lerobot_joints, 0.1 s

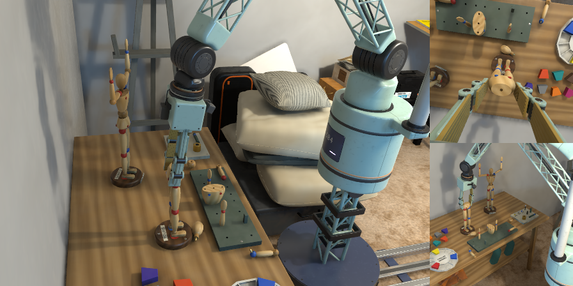R joints -18 42 102 -7 29 -157, 822 230 255, 13 -2 -99, 0 100 -2, 66. Torso joints 229. Camera 1000 1130 889, -27 -82 -50, -96 28 7
{"j1.pos": -17.5, "j2.pos": 42.5, "j3.pos": 101.8, "j4.pos": -6.9, "j5.pos": 28.8, "j6.pos": -156.5, "grip.pos": 37, "t1.pos": 229.3}

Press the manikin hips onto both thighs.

{"j1.pos": -17.3, "j2.pos": 42.2, "j3.pos": 102.0, "j4.pos": -5.7, "j5.pos": 28.4, "j6.pos": -157.7, "grip.pos": 47, "t1.pos": 229.5}
